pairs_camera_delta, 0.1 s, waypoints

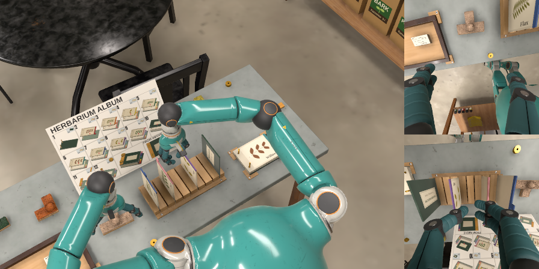R -92 74 1640, 2 57 82, -84 45 -29, 11, tips 0 -15 146, 12 13 146, -12 13 147. L -265 264 1489, 2 56 83, 95 -27 16, 126, tips 0 75 145, 12 -74 147, -12 -74 147. Base. Camera 1620, -3 -55 -83

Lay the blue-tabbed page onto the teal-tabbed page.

R: position x=-23 y=+13 z=-7 rotation rx=-0.1 ry=-0.5 rz=+0.3 grip=-1 thumb thumb_x=+0 thumb_y=+0 thumb_z=+0 index index_x=+0 index_y=+0 index_z=+0 middle middle_x=+0 middle_y=+0 middle_z=+0 | L: position x=+0 y=+0 z=+0 rotation rx=+0.3 ry=-0.3 rz=+0.1 | base forward=+0 left=+0 turn_left=+0.0
